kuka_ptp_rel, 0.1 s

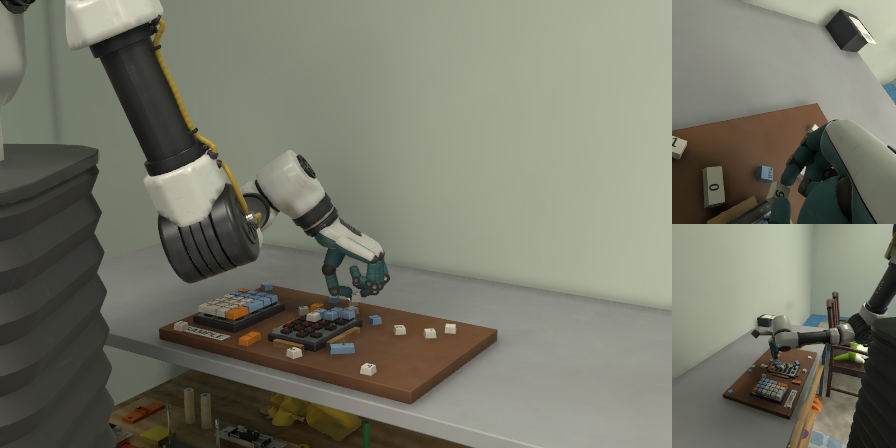R joints -1 21 91 -16 -85 85, 366 -460 62, 1 0 -100, 13 -99 0, 4, tips 18 31 106, 19 58 108, 6 43 73, -9 40 65, -21 39 58. Torso joints 447. Base. Camera -940 -506 485, 97 6 -22, 6 -100 -1

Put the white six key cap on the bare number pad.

PTP_REL {A1 0.28, A2 -1.55, A3 0.59, A4 -0.98, A5 -4.69, A6 4.65}
GRIP(3.5)
